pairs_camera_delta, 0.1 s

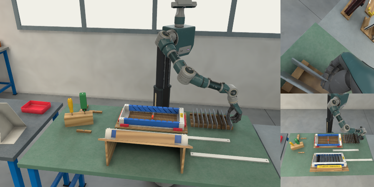R 630 175 1688, -35 83 44, 93 37 4, 0, tips 15 32 125, 20 44 118, 5 45 115, -12 68 121, -28 70 109. Base. Camera 926, 0 -90 -43

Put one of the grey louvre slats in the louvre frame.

position x=+2 y=-12 z=-5 rotation rx=+0.0 ry=+0.1 rz=-0.1 thumb thumb_x=+6 thumb_y=+23 thumb_z=-10 index index_x=+0 index_y=-4 index_z=-2 middle middle_x=+1 middle_y=-10 middle_z=-8 ring ring_x=+0 ring_y=+0 ring_z=+0 little little_x=+0 little_y=+0 little_z=+0 | base forward=+0 left=+0 turn_left=+0.0
